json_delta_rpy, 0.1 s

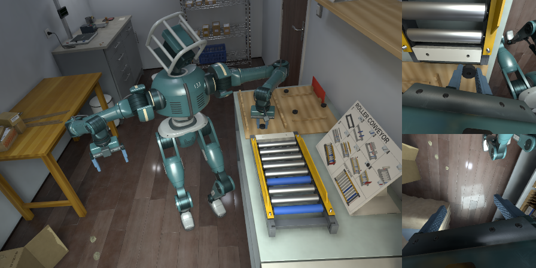R 279 -420 202, 0 0 -100, 0 100 0, 110. L 294 321 134, -14 9 -99, -56 -83 0, 29. Base. Camera 1249 -288 972, -76 22 -61, 37 92 -12

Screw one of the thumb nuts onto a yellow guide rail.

{"left": {"position": {"x": 1.3, "y": -13.7, "z": -3.2}, "rotation": {"roll": -0.2, "pitch": 0.0, "yaw": -3.0}, "grip": 0.00}}
